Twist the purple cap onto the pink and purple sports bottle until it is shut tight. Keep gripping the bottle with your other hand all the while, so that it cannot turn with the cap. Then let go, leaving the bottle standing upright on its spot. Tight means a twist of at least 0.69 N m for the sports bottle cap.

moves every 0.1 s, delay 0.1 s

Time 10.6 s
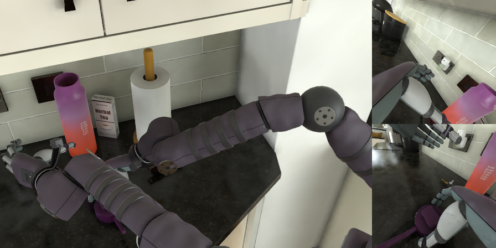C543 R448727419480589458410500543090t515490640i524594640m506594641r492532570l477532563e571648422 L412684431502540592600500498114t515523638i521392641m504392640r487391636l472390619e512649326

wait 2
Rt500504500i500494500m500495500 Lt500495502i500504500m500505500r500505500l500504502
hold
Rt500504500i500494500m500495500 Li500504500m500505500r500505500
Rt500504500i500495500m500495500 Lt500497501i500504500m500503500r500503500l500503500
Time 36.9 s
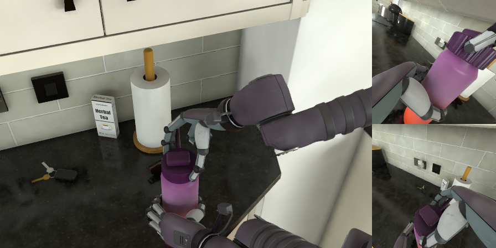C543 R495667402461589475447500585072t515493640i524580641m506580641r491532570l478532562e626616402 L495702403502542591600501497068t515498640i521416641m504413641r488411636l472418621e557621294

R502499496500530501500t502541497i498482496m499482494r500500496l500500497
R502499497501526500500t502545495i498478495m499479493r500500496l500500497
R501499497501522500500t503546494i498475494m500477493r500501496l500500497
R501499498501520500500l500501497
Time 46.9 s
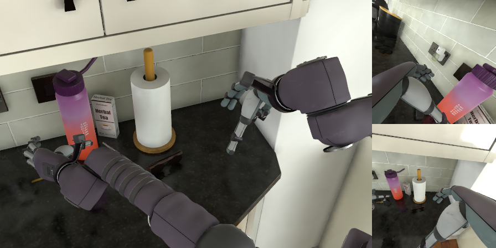C543 R521645407454589502504500600114t515475637i524609640m506610641r491532570l478531562e636616403 L419694443502542591600502497114t515525637i521390640m504390640r487390636l472389618e514650336

hold
hold
hold
hold
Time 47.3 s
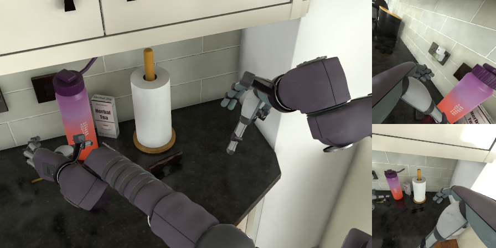C543 R521645407454589502504500600114t515475637i524609640m506610641r491532570l478531562e636616403 L419694443502542591600502497114t515525637i521390640m504390640r487390636l472389618e514650337

hold
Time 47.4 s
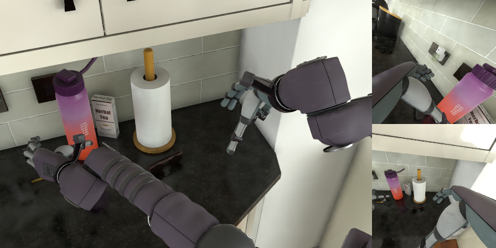C543 R521645407454589502504500600114t515475637i524609640m506610641r491532570l478531562e636616403 L419694443502542591600502497114t515525637i521390640m504390640r487390636l472389618e514650337

hold
hold
hold
hold
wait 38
done
